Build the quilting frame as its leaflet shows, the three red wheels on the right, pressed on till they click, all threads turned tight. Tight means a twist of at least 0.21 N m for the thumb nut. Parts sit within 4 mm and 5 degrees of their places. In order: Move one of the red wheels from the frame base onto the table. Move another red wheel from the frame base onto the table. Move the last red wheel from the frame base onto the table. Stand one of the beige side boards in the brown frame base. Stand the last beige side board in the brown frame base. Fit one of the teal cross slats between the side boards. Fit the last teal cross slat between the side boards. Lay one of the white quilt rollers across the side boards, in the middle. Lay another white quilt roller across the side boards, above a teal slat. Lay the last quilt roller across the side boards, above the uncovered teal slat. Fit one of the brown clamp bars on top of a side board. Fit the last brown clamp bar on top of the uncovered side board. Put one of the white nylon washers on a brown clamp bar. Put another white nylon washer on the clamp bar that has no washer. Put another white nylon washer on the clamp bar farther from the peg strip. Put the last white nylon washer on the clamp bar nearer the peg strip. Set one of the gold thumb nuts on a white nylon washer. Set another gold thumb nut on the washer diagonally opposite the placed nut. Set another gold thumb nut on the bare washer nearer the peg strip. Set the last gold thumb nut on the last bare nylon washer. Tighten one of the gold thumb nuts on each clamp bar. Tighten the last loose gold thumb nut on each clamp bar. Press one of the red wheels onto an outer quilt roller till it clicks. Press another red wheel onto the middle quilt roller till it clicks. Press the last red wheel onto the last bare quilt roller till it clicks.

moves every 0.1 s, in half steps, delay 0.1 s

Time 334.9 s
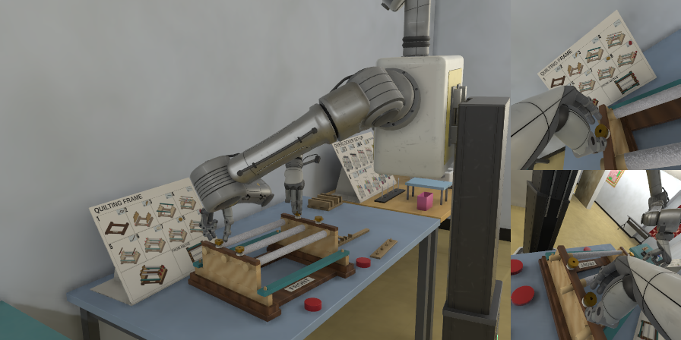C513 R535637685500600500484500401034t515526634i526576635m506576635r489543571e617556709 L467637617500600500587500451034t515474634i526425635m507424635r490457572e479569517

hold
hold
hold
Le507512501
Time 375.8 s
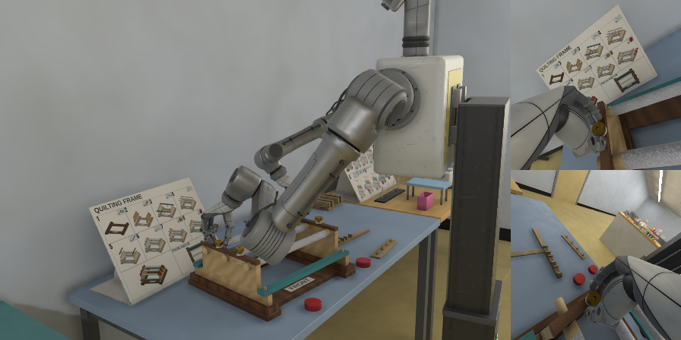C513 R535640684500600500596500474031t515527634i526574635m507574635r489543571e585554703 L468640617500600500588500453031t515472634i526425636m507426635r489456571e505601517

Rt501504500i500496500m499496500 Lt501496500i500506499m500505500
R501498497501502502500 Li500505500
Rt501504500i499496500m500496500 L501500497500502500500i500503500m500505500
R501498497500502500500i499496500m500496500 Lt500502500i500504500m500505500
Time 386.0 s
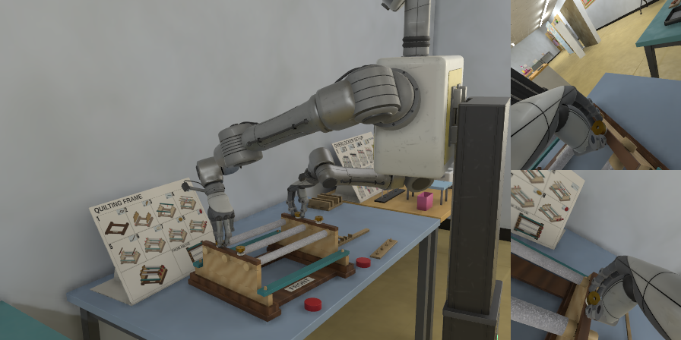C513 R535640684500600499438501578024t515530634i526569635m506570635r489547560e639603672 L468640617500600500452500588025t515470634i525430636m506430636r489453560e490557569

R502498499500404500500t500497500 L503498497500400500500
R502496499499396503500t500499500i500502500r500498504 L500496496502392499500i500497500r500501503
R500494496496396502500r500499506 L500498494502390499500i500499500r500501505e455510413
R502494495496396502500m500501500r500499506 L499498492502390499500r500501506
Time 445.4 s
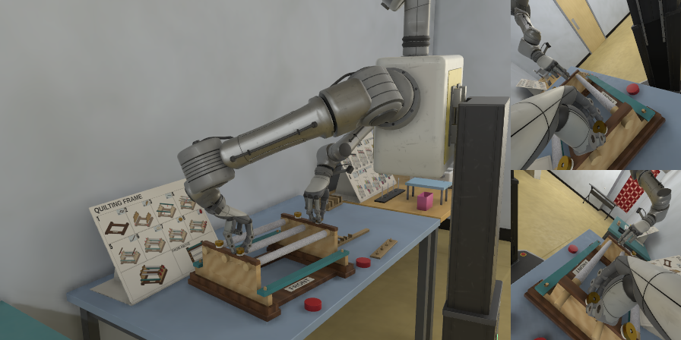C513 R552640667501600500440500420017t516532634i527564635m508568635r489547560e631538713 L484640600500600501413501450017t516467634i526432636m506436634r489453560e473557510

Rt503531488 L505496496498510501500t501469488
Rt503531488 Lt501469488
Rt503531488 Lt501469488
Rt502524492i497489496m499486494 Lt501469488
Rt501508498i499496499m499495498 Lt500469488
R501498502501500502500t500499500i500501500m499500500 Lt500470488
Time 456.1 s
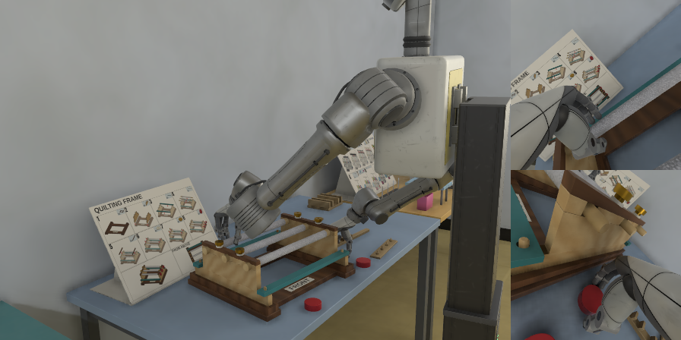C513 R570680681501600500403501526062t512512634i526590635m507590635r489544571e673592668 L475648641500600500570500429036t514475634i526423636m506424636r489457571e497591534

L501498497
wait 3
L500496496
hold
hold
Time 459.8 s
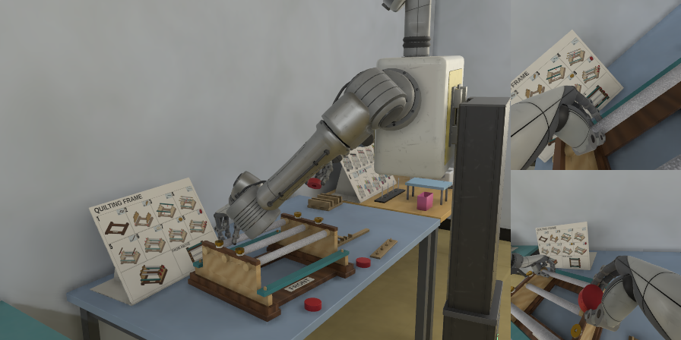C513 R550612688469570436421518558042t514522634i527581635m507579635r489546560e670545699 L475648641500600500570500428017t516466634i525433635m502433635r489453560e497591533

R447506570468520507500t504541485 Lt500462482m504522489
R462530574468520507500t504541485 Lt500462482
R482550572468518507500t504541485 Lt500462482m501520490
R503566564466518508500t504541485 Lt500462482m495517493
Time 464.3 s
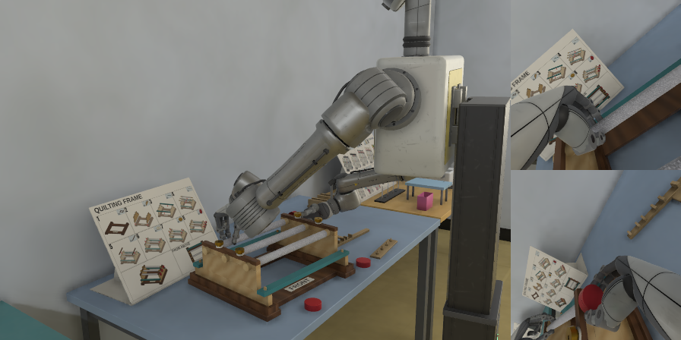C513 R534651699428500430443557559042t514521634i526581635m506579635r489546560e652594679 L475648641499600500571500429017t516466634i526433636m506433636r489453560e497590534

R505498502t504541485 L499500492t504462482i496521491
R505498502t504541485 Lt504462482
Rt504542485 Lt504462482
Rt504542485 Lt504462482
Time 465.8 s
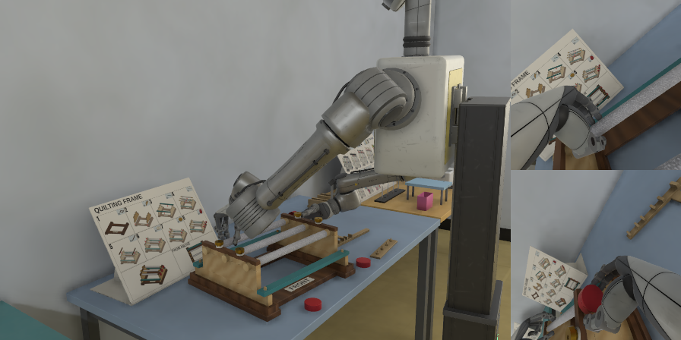C513 R534651699428500430443557559059t512513634i526589636m506588636r489545563e652594679 L475648641500600500570500429033t515474634i526425635m506425635r489454563e497591533

Rt500499500i499500500r500499506 Lm501500500r500501506
R498496496t500501500i500498500 Lr500501505
Rm501500500 Lt500500501r500501504
Rr500500501 Lr500501502
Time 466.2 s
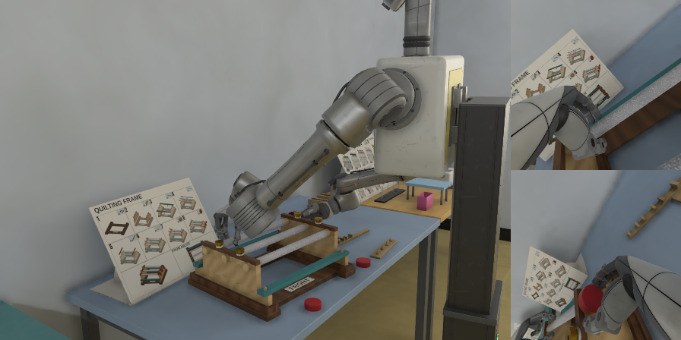C513 R534651699428500430443557559063t512512634i525590636m506590636r489543570e652594679 L475648641500600500570500429037t514476634i526423635m507423635r489456570e497591533

hold
hold
R515498511 L501478497
R529498523 L503458497
R540498529508496499500 L507446491
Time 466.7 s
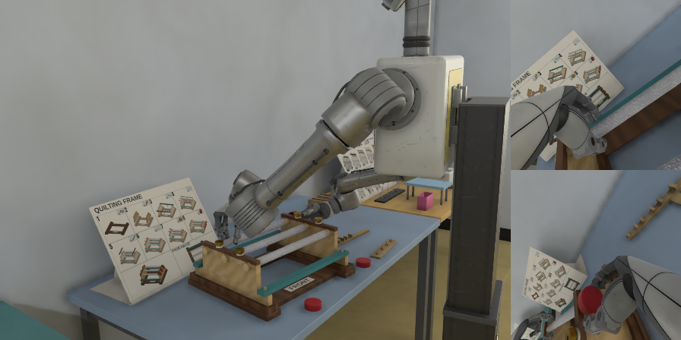C513 R536651701428500430443557559062t512512634i526590636m507590636r489543571e652594679 L475646641499600500570500429036t514475634i526423635m507423635r489457571e496590533

R543500525518490497500e508484514 L518448480
R547506513526486494500e513480516 L539462458e491498467
R545512499529484492500e520482511 L557478439e499510451
R544514486532482493500e524484505 L562474435e503512451
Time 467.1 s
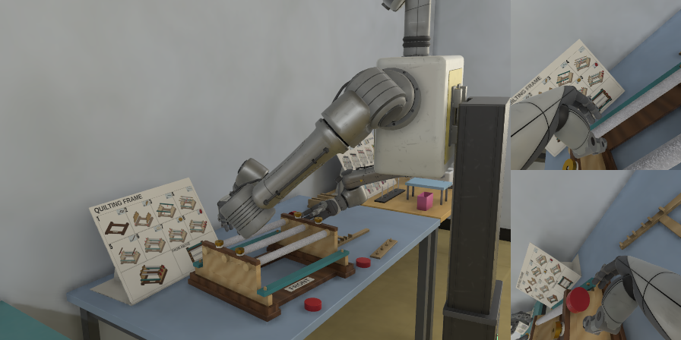C513 R545653705434511426440551562062t512512634i526590636m507590636r489543571e655591681 L480637635499600501570501429036t514475634i526423635m507423635r489457571e494589529

R543514478534482492500 L556468442e504508462
R544516475534482492500 L541486457e506508474
R541516474532482493500 L529516471e512512482
R540514472532482493500 L514536486e513514490
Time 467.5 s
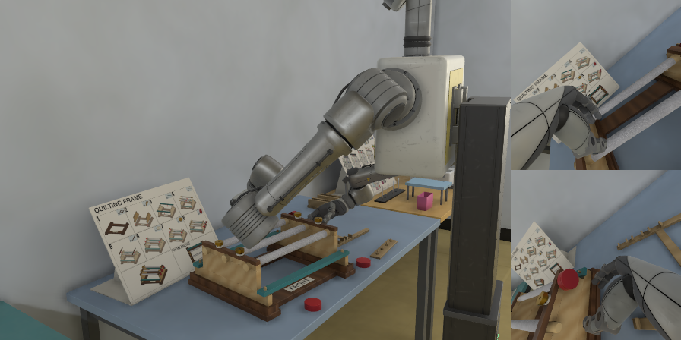C513 R553656702443530424435540564062t512512634i526590636m507590636r489543571e662587681 L490633626499600501570501429036t514475634i526423635m507423635r489457571e495591519

R540512470531482491500 L506540493e514514496
R541512468533482491500 L503528497e509508501
R540512466533482491500
R540508466532482493500
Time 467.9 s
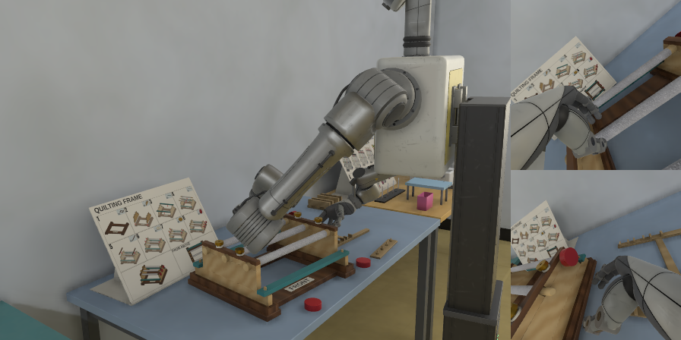C513 R563661696457554427428528563062t512512634i526590636m507590636r489543571e669581682 L492640624500600500570500429036t514475634i526423635m507423635r489457571e498594518

R542508465532480493500
R542506465534482492500
R541504463533482491500
R540500460532482493500
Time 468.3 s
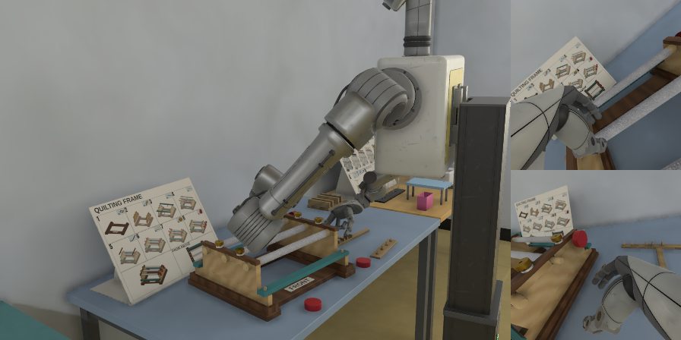C513 R572664690469572438421517559062t512512634i526590636m507590636r489543571e675572684 L492640624500600500570500429036t514475634i526423635m507423635r489457571e498594517

R541500457532482493500
R541498457532482493500 L500498496
R541496457532482493500
R538494456532482493500
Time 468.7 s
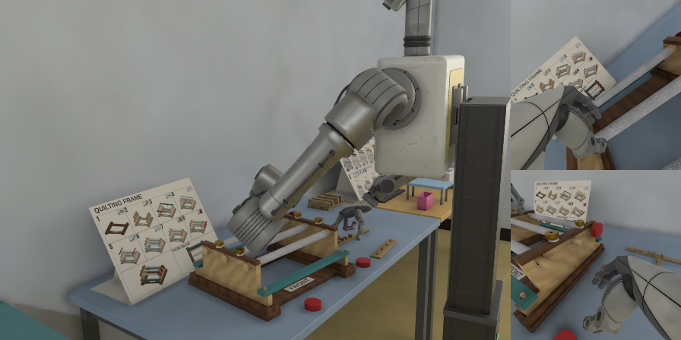C513 R580664683480584450415510552062t512512634i526590636m507590636r489543571e685573675 L492640624500600500570500429036t514475634i526423635m507423635r489457571e498594517

R535492455534482492500
R532490452534482492500
R529490449531482491500
R520498444531480491500
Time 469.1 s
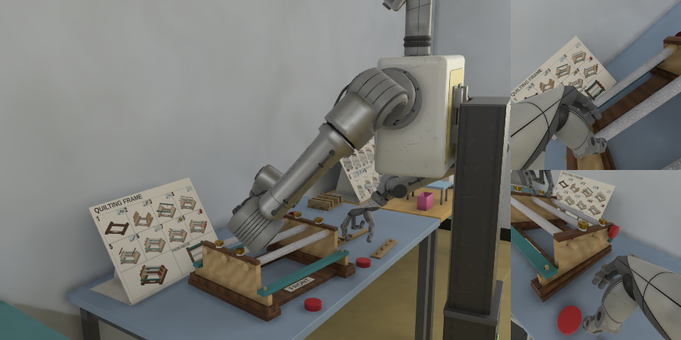C513 R589663674491596473409503541062t512512634i526590636m507590636r489543571e694577660 L492640624500600500570500429036t514475634i526423635m507423635r489457571e498594517

R510510446531482491500
R502524458532482493500
R498536470527484493500
R498542484517490495500
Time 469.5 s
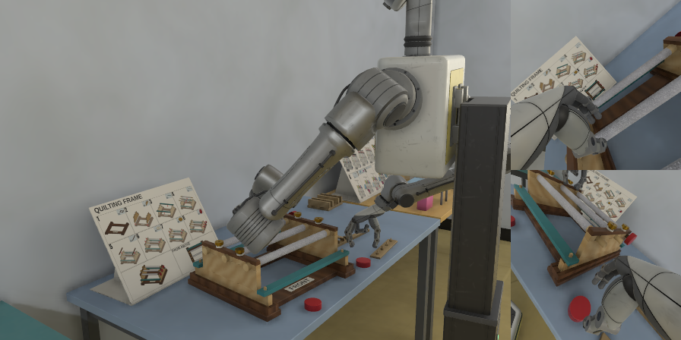C513 R591665666498600492405500531062t512512634i526590636m507590636r489543571e696584646 L492640624500600500570500429036t514475634i526423635m507423635r489457571e498594518

R500538494508496499500
R501522497
hold
hold
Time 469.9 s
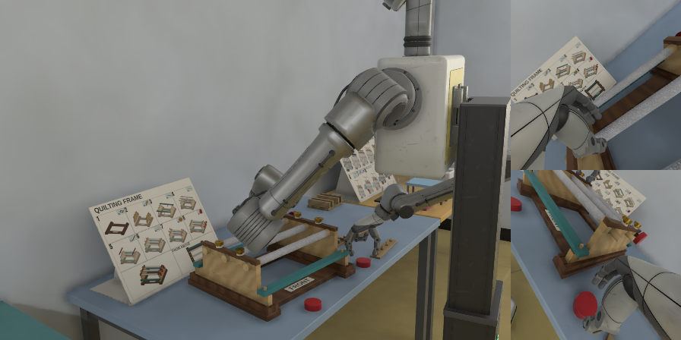C513 R591673665500600500403500526062t512512634i526590636m507590636r489543571e694589640 L492640624500600500570500429036t514475634i526423635m507423635r489457571e498594518

hold
R501514497 L501514497
R502528499 L501532497
R502536499502500499500 L501540497
R500532500 L501536497
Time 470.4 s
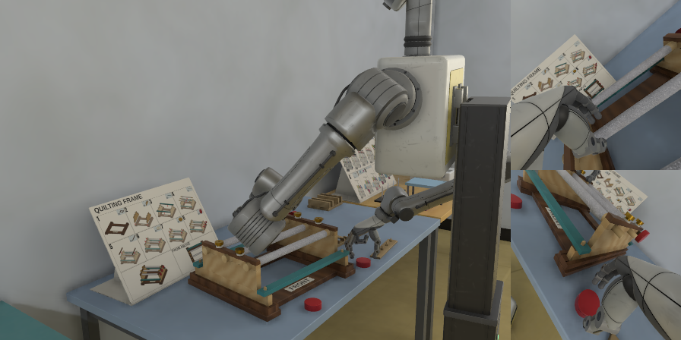C513 R591676665500600500403500526062t512512634i526590636m507590636r489543571e693590640 L492643624500600500570500429036t514475634i526423635m507423635r489457571e499595517

R499520498 L502522499502498499500
hold
hold
hold
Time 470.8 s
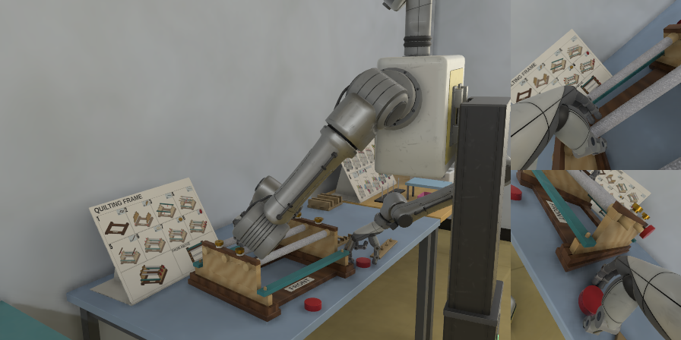C513 R591681665500600500403500526062t512512634i526590636m507590636r489543571e691592638 L492649624500600500571500430036t514475634i526423635m507423635r489457571e501597517

Rt501504501i500497500m500496500 Lt501496500i500503500m500503500
Rt501505501i500495500m500495500 Lt501494500i500505500m500505500
Rt501505500m500494500 Lt501494500i500505500
Rt501504500i500495500m500494500 Lt501495500i500505500m500505500
Rt501504500i500495500m500494500 Lt501495500i500505500m500505500
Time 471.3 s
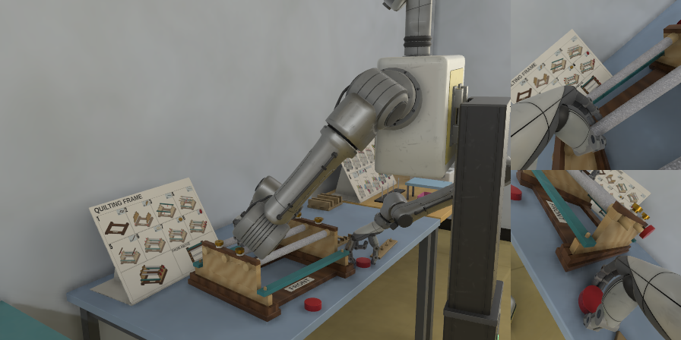C513 R591681665500600500403500526053t513517634i526585636m507585636r489543571e691592638 L492649624500600500571500430027t515470634i526428635m507428635r489457571e501597517

Rt501504500i500494500m500494500 Lt501495500i500505500m500505500
Rt500499500i500494500m500499500 Lt500499500i500501500m500501500
Rt500502499i500499499m500498499 Lt501484495i499507498m499507497r500500498
Rt502518496i499493498m499492497r500501499 Lt504469487i498515494m499514493r500500497
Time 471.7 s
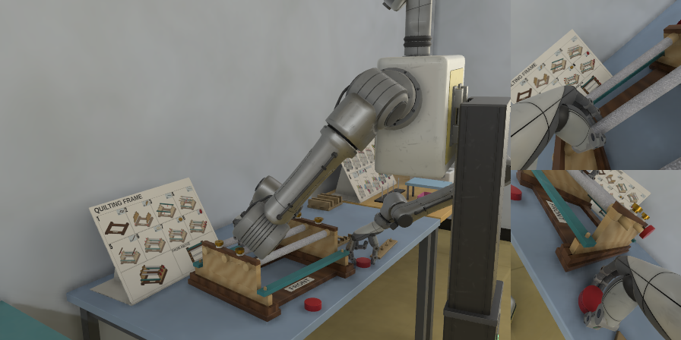C513 R591680665500600500403500526047t513518634i526580636m507580636r489543571e691592638 L492648624500600500571500430021t515468635i526431636m507431636r489457571e501597517

Rt503535491i498486497m499484495r500500497 Lt505459480i497520492m499519490r500500497
Rt505543486i498479495m499479492 Lt505461481r500500497
Rt504541486r500500497 Lt505461481i496521492m499520491r500500497
R502488499t504541486i498478494m499478492r500500497 Lt505461481r500500497
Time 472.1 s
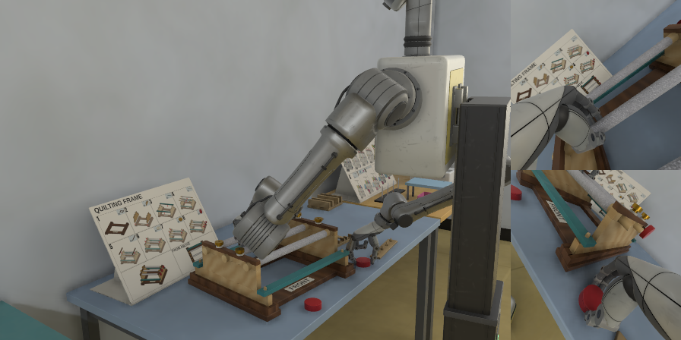C513 R591681665500600500403500526042t514522634i525579635m507580635r489543568e691592638 L492649624500600500571500430018t516465634i526432635m507431635r489457568e501597517

R501470497t504540486r500500497 Lt505461481r500500497
R502458499496502502500t504540486r500501497 Lt505461481r500499497
R500454500490506502500t503537488i497479495m500479493r500501497 Lt505461481r500499497
R498458505482510503500t502529492i498484496m500483495r500501497 L501498497t505461481
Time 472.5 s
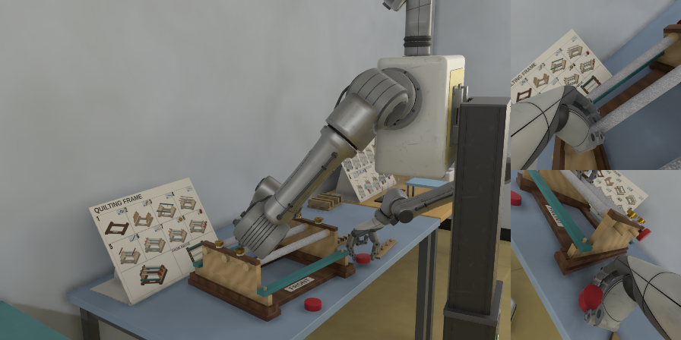C513 R591677665500600500403500526042t514522634i526579635m506579635r489543565e693590640 L492649624500600500571500430018t516465634i525432635m508432635r489457564e501597517

R496462510474514506500t502529492m500484495r500501497 Lt505461481r500499498
R492464516469516509500t502529492 Lt504461481
R489466520466518508500t502529492r500501499 Lt504461481r500499499
R486470523466518508500t502529493r500502499 Lt504461481r500498499
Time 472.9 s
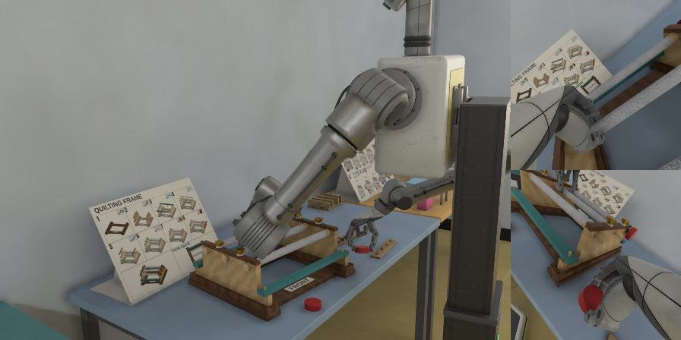C513 R590668667495598483406501535042t514521634i526579635m506580635r489545561e695584648 L492649624500600500571500429018t516465634i525432635m508431635r489455561e501597517

R485472526467518509500t501529493 Lt504461481
R484476528467518509500t501529492 Lt504461481
R484478528466518508500t501530492i498485497 Lt504461481
R484480528466518508500t502532491i498484497m500483495 Lt504461481m498520490
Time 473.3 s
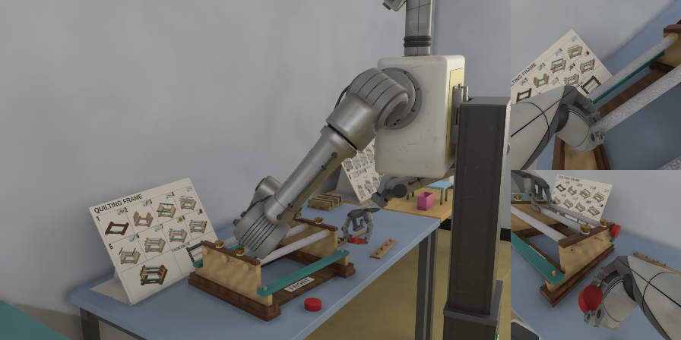C513 R586662671486591461412506546042t514521634i526579635m506579635r489547560e693577661 L492649624500600500571500429018t516465634i525432635m508431635r489453560e501597517

R482482529466518508500t502536489i498482496m500481494 Lt504461481
R482484529466518508500t503540487i498479495m500479493 Lt504461481
R482486529466518508500t503541486i497479494m499478492 Lt504461481
R480486530468520507500t503541486i497479494e456456570 Lt504461481
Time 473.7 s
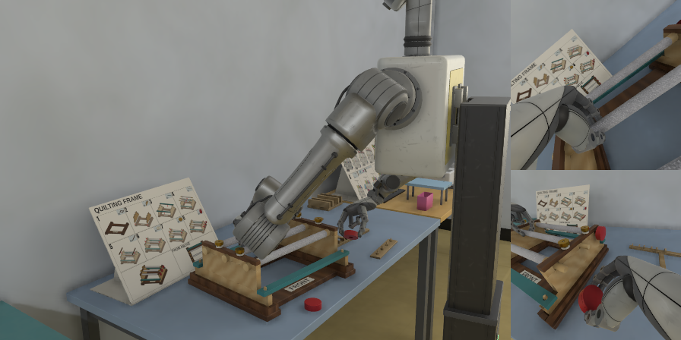C513 R582659676476579444417513554042t514521634i526579635m507579636r489547560e688569676 L492649624500600500571500429018t516465634i525432635m508431635r489453560e501597517

R481488532468520507500t503542485e467484540 Lt504461481
R479488528468518507500t503541485 Lt504461481
R478486524466518508500t503541486 Lt504461481
R478486524464518508500t503541486 Lt504461481
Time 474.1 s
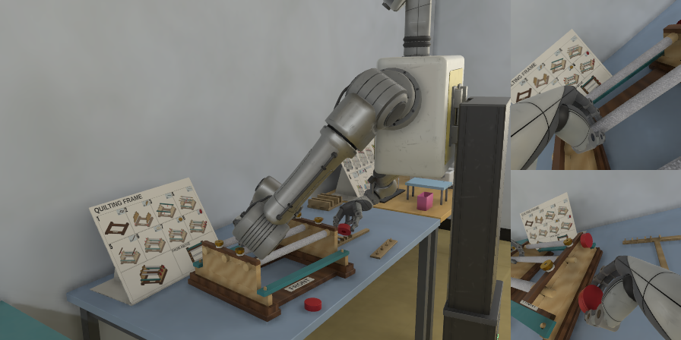C513 R577656683462561430425524561042t514521634i526579635m507579636r489547560e682565684 L492649624500600500571500429018t516465634i525432635m508432635r489453560e501597517

R478488524466518508500t503541486 Lt504461481
R475490523466518508500t503541486 Lt504461481
R474494522466518508500t503541486 Lt504461481
R474494520466518508500t503541486 Lt504461481
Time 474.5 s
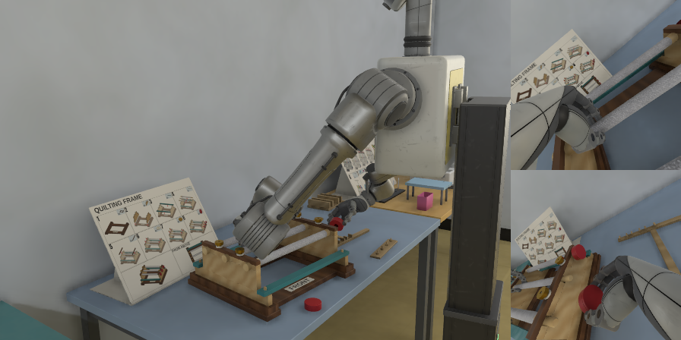C513 R571653689450540423431536563042t514521634i526579635m507579636r489547560e679575679 L492649624500600500571500429018t516465634i525432635m508431635r489453560e501597517

R472492516468518507500t502541486 Lt504461481
R470494510468518507500t502541486 Lt504461481
R467496503466518508500t502541486 Lt503461481
R468496496470518506500t502541486 Lt503461481
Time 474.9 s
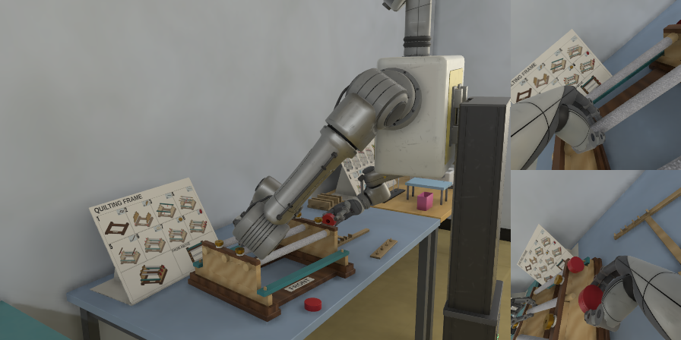C513 R565651692438518423437548562042t514521634i526579635m507579636r489547560e675583676 L492649624500600500571500429018t516465634i525432635m508431635r489453560e501597517

R472498486474516506500t502541486 Lt503461481
R476498478483512505500t502541486 Lt503461481
R472500470t502541486e489508500 Lt503461481
R477498475t502541486e489500509 Lt503461481
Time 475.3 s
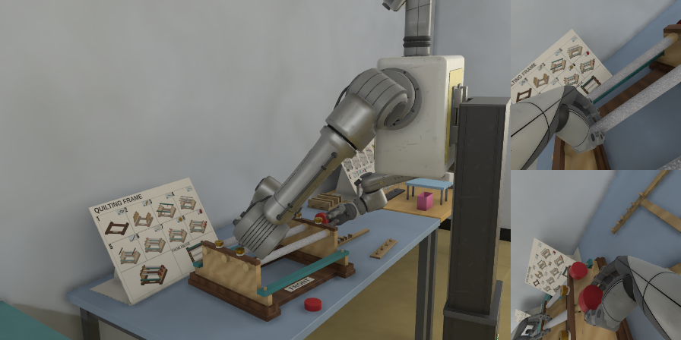C513 R558650691430501429442557558042t514521634i526579635m507579636r489547560e672588672 L492649624500600500571500429018t516465634i525432635m508432635r489453560e501597517

R488498486500500500500t502541486e493500505 Lt503461481
Rt502541486e496502502 Lt503461481
Rt502541486 Lt503461481
Rt502541486 Lt503461481
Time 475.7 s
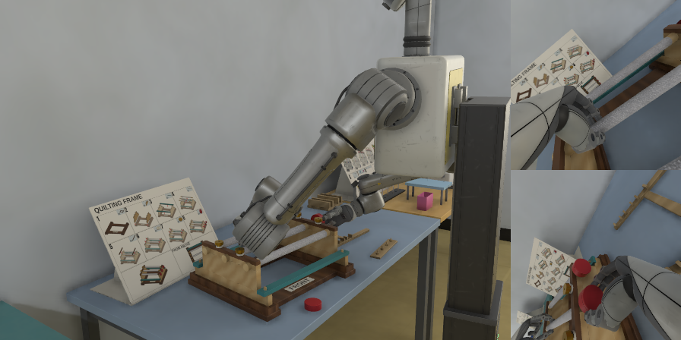C513 R555650688429500429442557558042t514521634i526579635m507579636r489547560e671588673 L492649624500600500571500429018t516465634i525432635m508432635r489453560e501597517

Rt502541486 Lt503461481
Rt501541486 Lt503461481
R499498492503502497500t501541486 Lt503461481i498521492
R494500485504502494500t501541486 Lt503461481
R491498484t501541486 Lt503461481
R493498488t501541486 Lt503461481i496520492
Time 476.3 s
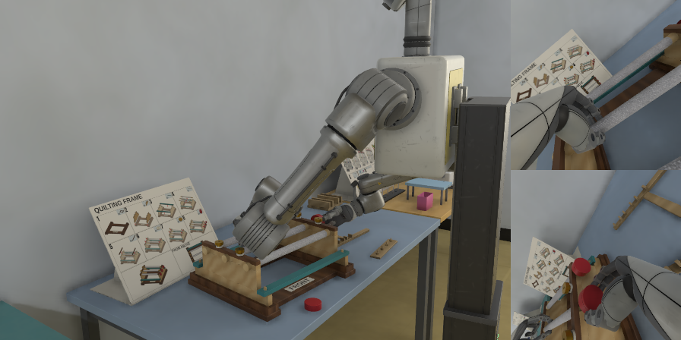C513 R554651687429503430444557559042t514521634i526579635m507579636r489547560e671587675 L492649624500600500571500430017t516465634i527432635m508432635r489453560e501597517

R490498487t501541486 Lt503461481
R488498486t501541486 Lt503461481
R491496489t501541486 Lt503461481
Rt501541486 Lt503461481
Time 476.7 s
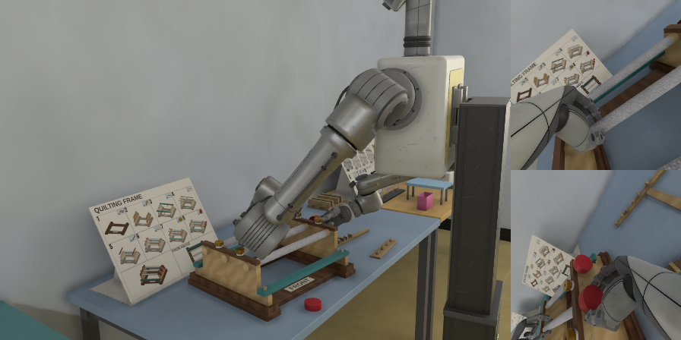C513 R552651684429503430444558560042t514521634i526579635m507579636r489547560e670587675 L492649624500600500571500430017t516465634i527432635m508431635r489453560e501597517

Rt501541486 Lt503461481
R501498497t501541486 Lt503461481
Rt501541486 Lt503461481
R497498493t501541486 Lt503461481
R491498489t500541486 Lt503461481
